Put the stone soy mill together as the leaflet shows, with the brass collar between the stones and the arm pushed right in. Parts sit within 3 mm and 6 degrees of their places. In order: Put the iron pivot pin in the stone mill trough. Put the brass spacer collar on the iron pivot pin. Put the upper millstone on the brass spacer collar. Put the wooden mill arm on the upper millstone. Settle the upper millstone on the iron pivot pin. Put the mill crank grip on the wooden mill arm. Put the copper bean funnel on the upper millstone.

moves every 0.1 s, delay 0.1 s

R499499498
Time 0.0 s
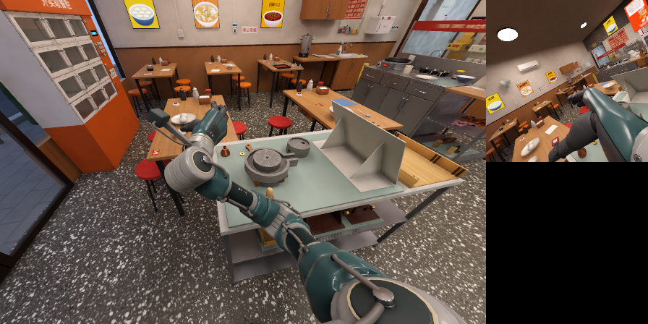C541 R466556362450524583575464555096t515488623i521606624m504606625r487607622l472604602e525617314 E475540

Rm500498500
Ri498500500m500481499r500489501l500498501
R500500499i496500500m500456485r500458494l502476507
Ri495500500m502446462r502437467l506446496
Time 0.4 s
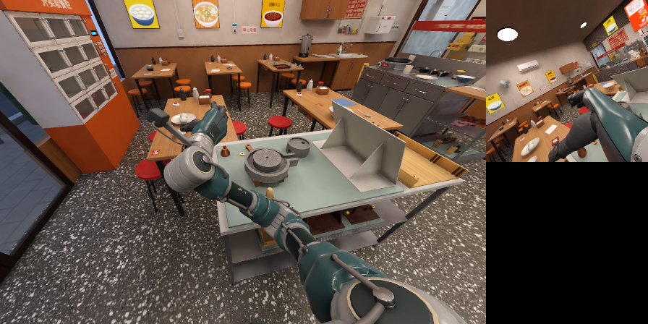C541 R466556362450524583575464555091t515488623i519605624m504582622r487588622l472596606e525617314 E475540

Rm502461457r503451448l507440468
Ri498500500m502484471l505464455
R499499498l501490466
Rm500499494l500501485
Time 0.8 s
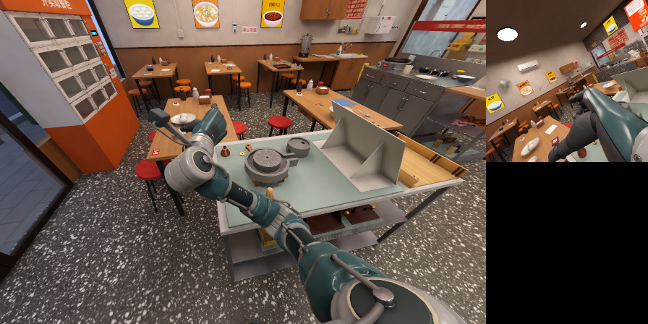C541 R466556362450524583575464555071t515488623i515605624m506544579r490539571l479538566e525617314 E475540

Ri500499500m500500495r500501495
R503504498499499496500t500506501i500494501l500501497
R507512496496497491500t500511501i500489501
R512521495493495486500t500512501i500486498
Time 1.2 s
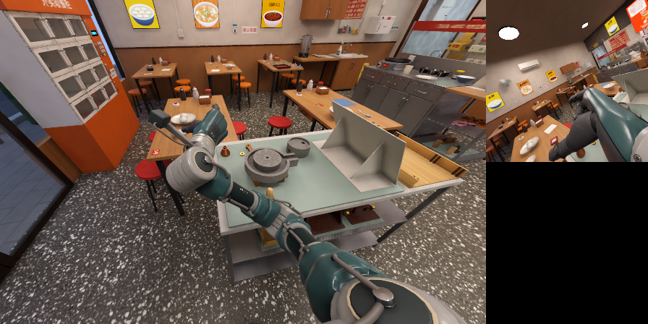C541 R467559362450529582572461558062t515494624i515598625m506544574r490540566l478539560e528618314 E475540

R515527494491494481500t500511499i500486492
R518531494489493477500t500511493i500487484e535499500
R519534494488492475500t500513485i501489486e538497500
R520536494487491474500t500510485i501490492e538496498
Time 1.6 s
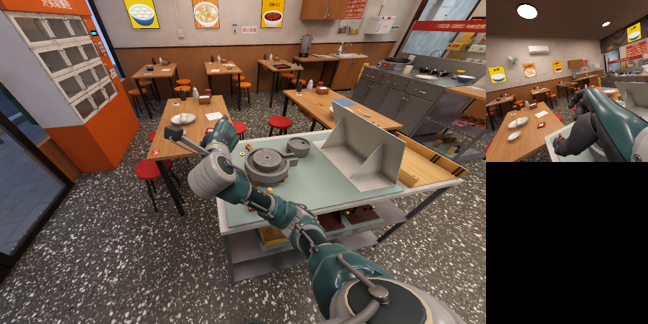C541 R475573360456555571552451570035t516511617i516578610m506544574r490540566l478539559e541618313 E475540

R519538493487491474500t501508489i501491497e535496497
R519538493487492474500t501510495i500496499e533494497
R519538493487492473500t500503499i500497499e530493497
R518538493487491473500t500503499i501494499m500500498r500500499l501500499e528491497
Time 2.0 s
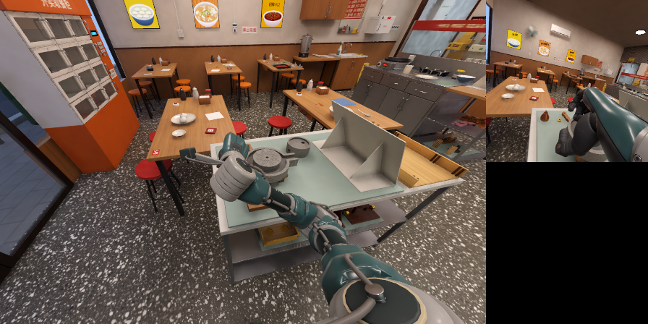C541 R483590357474580554523451584021t516521607i517571607m506544574r490540566l478539559e555616312 E475540

R518539493487491474500t500499500i500499501m501500500r499500500l501500500
R518539494487492474500t501502500i500501501m500500501r500500501
R518539494487492473500t500502500i500499500m500500501r500500501
R518540494487491473500t500507498i501493497m500500498r500500497l500500498
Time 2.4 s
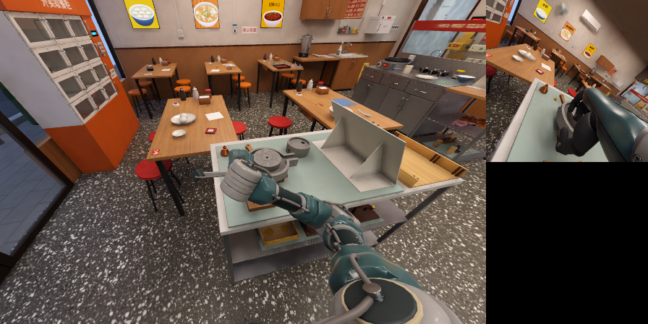C541 R492607354503593535496465593018t517523607i517569608m506544574r490540566l479539559e564613310 E475540

R518540493487491474500t500501499i500499499m500500499r500500499l500499500
R518539493487492475500t500500501i499503501m500500501l500500501
R516538493488493475500t500498501i499505502e508494500
R513532495490494479500r500500501
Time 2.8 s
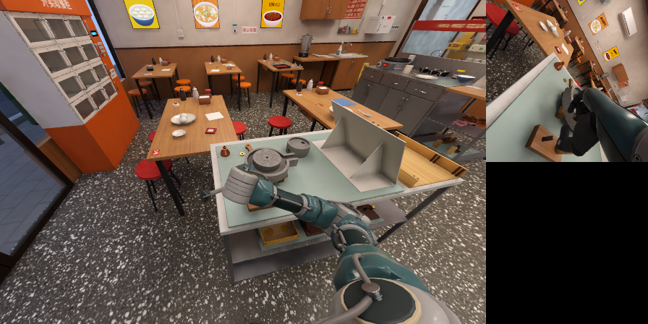C541 R501624351534592520475488596017t517524607i517569608m506544574r490540565l479539560e568611309 E475540

R509522496493495486500
R505513497496497492500
R503507497498498495500
R501503498
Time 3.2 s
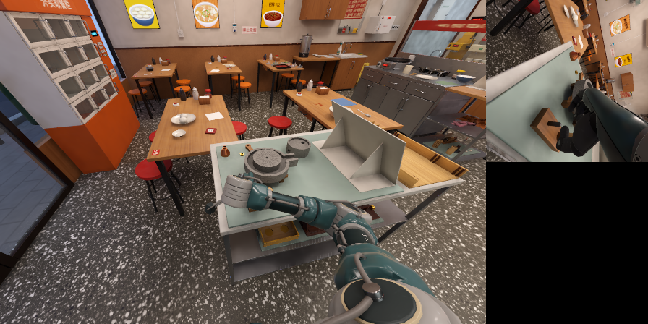C541 R505631350547587516469499595017t517524606i517570608m506544574r490540566l479539560e569610309 E475540

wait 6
R499499498
hold
R499499498
hold
hold
R503504499t501503500i501496500
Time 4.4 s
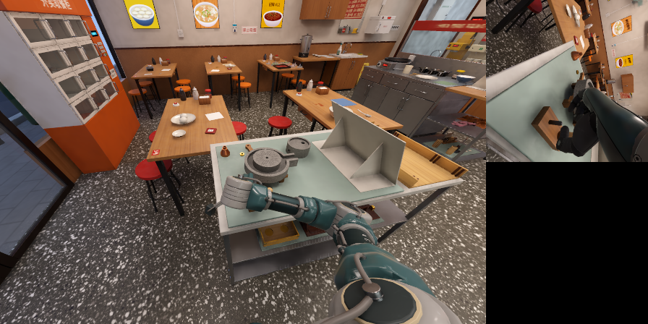C541 R505631350547587516469500595017t517524606i517570608m506544574r490540566l479539560e569610309 E475540

R507510500t500501499i500498499
R510514500500501499500t501504499i501496498m500500498r500500498l500500498
R509515501t500503500i500498500m499500500r500501500l501500500
R508515501500500500500t500501500i500498500m500500499
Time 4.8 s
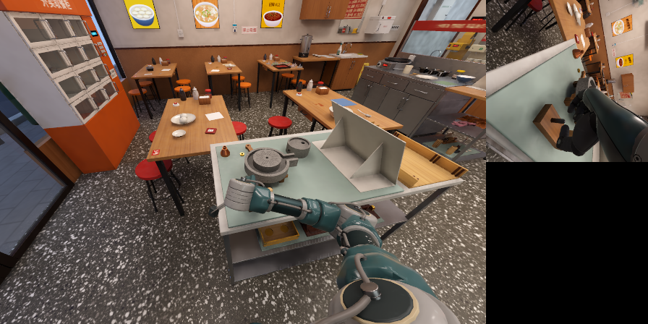C541 R508636350548586515470500595013t517527606i518566607m506544573r490540565l479539559e572611307 E475540

R507513501t500499501i500499501m500500501r500500501l500500501
R505508500t500503500i500496500
R502503500i500496500
Rt500504500i500495500
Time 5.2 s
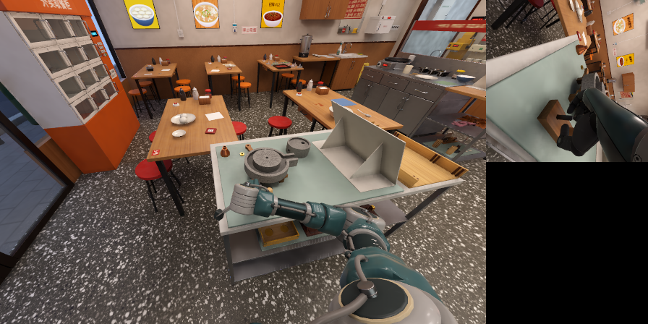C541 R510641351548586515469500595009t517529606i518563608m506543574r490540566l479539560e575611305 E475540

Rt500503500i500495500
Rt500503500i500495500
Ri500495500
Rt500503500i500495500
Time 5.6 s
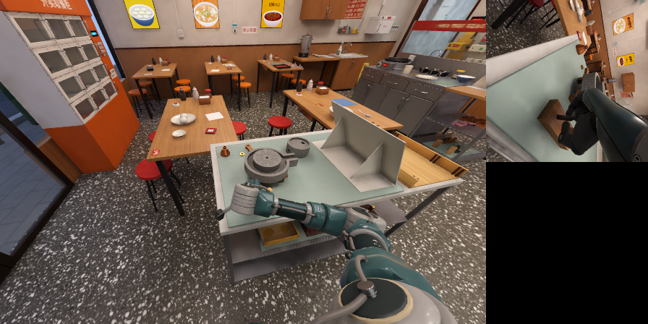C541 R510641351548586515469500595002t517533606i518558608m506543574r490540566l479539560e575611305 E475540

Rt500503500i500499500
Rt501500499i501498498
Rt501503498i501495497m500500498r500500498l500500498
Rt501506496i501492495m500500497r500500497l501500497
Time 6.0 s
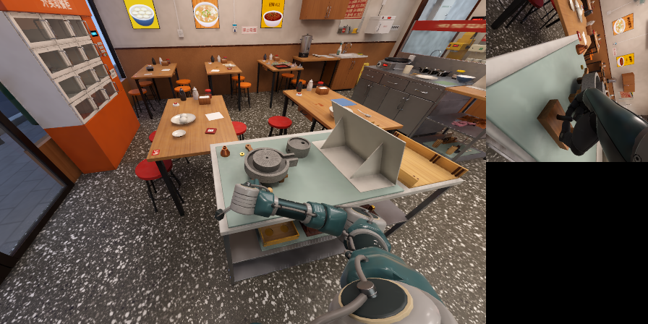C541 R510641351548587515469500595001t518534606i519556608m506543574r490540566l478539560e575610305 E475540

Rm500500497r500500497
Rt500507497i501492496m500500497r500500497l501501497
Rm500500497r500500497
Rm500500497r500500497l500500498
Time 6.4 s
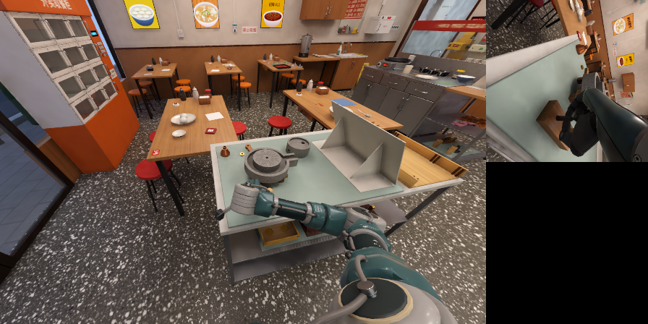C541 R510641351548586515469500595000t518535605i519555607m506544570r490540562l479540556e575610305 E475540

Rm500500497r500500497l500500498
R499496499
R499488499m500500497r500501497l500501498
R499480498
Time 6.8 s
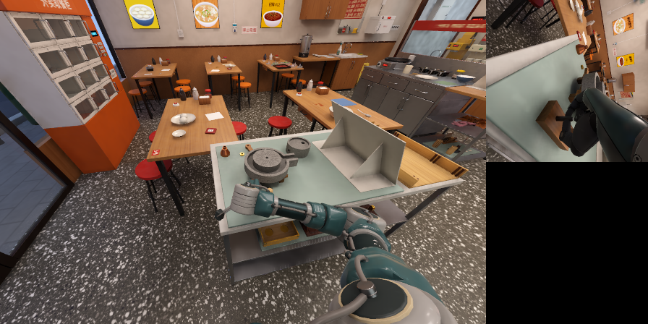C541 R510640351548586515469500595000t517535605i519555608m506544567r490540559l479540554e575610305 E475540

R500474498m500500497l500501498
R499468499m500501498r499501499
R499463499
R499464499e494488513
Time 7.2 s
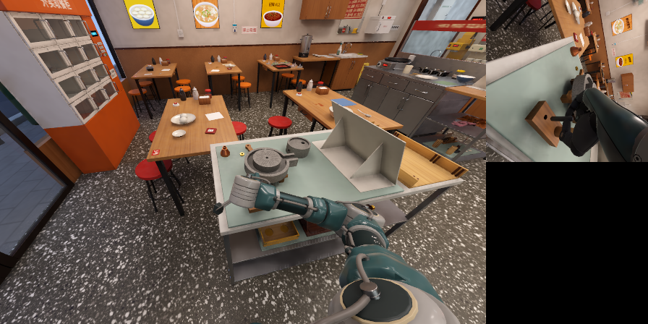C541 R510628351548587515469500595000t517535605i519555608m506544563r490541557l478541551e573607309 E475540

R499472499r500502499l500501499e498484513
R500482499e501485510
R500492499e502491505
hold
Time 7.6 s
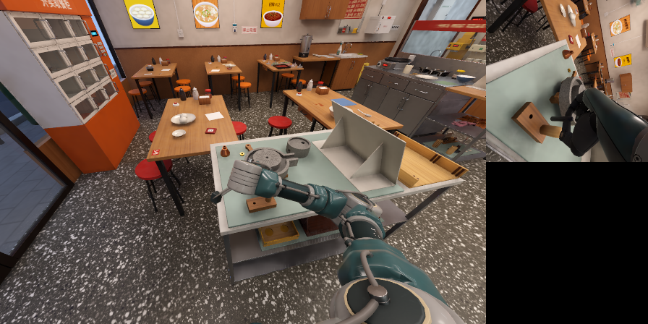C541 R510618351548586516469500595000t517535605i519555608m506545563r490543556l478542551e573602313 E475540

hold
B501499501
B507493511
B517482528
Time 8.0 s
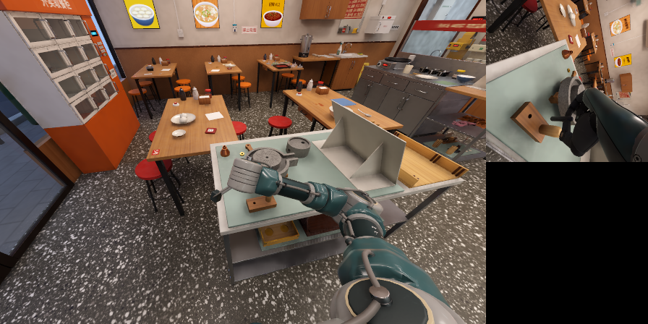C541 R510618351548586515469500595000t517535605i519555608m506545563r490543556l478542551e572602315 E475540

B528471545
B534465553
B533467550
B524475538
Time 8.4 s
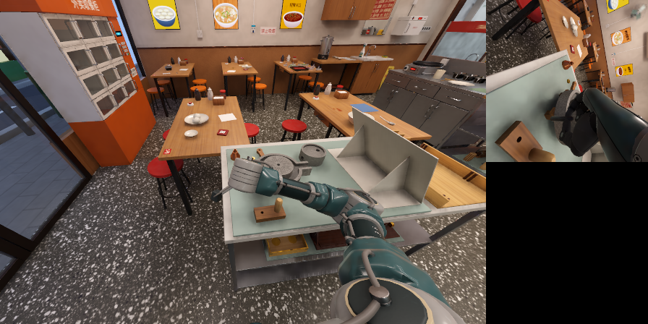C541 R510618351548587515469500595000t517537605i519552606m506545563r490543556l478542551e572602316 E475540

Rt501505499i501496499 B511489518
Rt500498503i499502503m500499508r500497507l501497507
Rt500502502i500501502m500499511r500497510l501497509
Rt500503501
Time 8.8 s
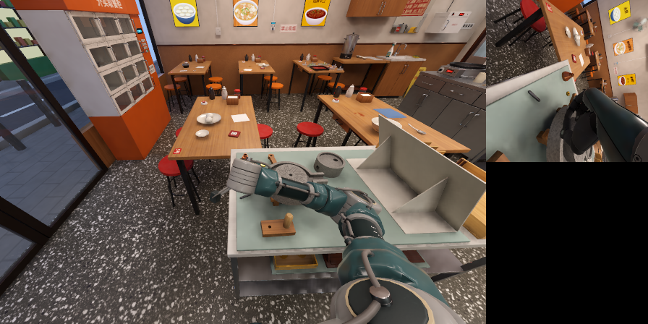C541 R510617350548586516469500595000t518538606i519551607m506543568r490541560l479540554e572602312 E475540

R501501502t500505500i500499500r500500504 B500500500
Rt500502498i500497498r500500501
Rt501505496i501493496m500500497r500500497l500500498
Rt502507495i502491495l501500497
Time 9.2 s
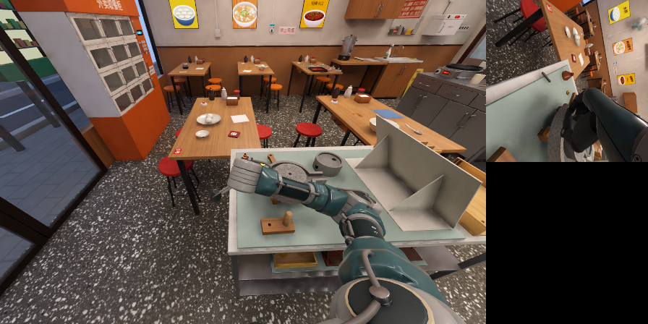C541 R510618351548586515469500595000t517540606i519552608m506543574r490540566l479539559e572602313 E475540

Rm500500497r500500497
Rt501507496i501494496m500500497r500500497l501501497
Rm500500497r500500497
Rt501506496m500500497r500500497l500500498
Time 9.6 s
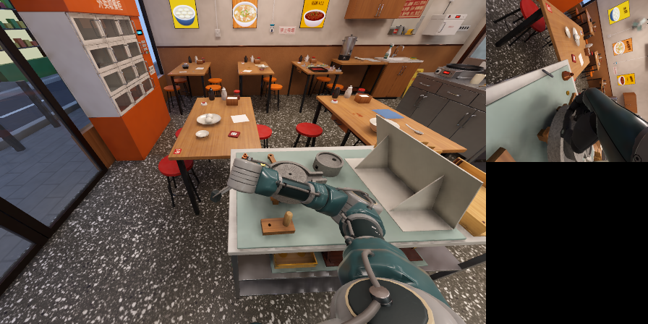C541 R510618351548586515469500595000t517540606i519550607m507544569r490540561l479540555e572602313 E475540

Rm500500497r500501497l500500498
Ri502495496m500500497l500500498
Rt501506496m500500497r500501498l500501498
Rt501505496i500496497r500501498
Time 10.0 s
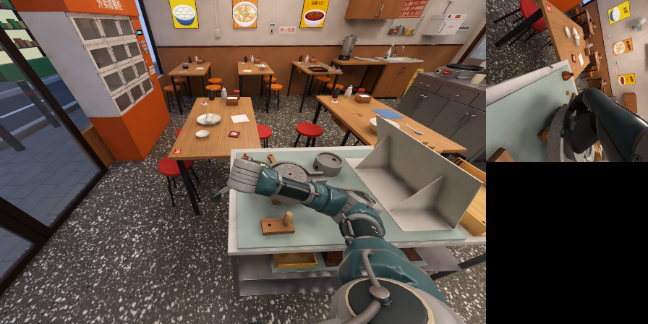C541 R510618351548586515469500595000t517540605i522550606m507544565r490541558l479540553e572602313 E475540

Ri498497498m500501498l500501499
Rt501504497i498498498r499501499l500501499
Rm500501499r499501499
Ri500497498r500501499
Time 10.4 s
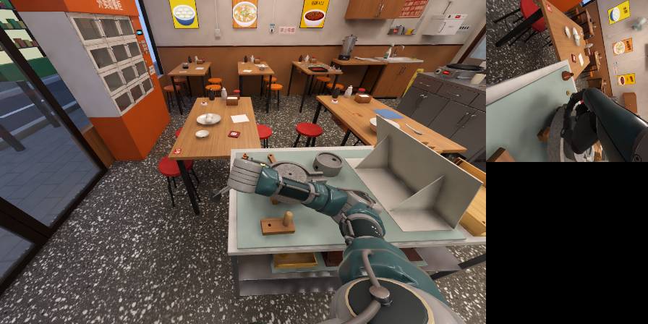C541 R510618351548586515469500595000t517540605i521550606m507545563r490542556l478542551e572602313 E475540

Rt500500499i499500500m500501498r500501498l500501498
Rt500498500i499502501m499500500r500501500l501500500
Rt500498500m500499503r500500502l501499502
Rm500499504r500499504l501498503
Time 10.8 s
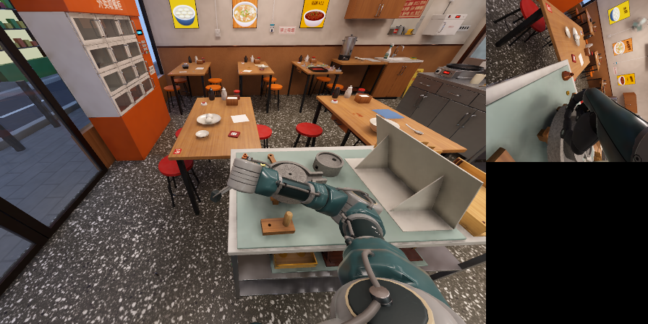C541 R510618351548586515469500595000t517539605i520552606m506545562r490543555l478542551e572602313 E475540

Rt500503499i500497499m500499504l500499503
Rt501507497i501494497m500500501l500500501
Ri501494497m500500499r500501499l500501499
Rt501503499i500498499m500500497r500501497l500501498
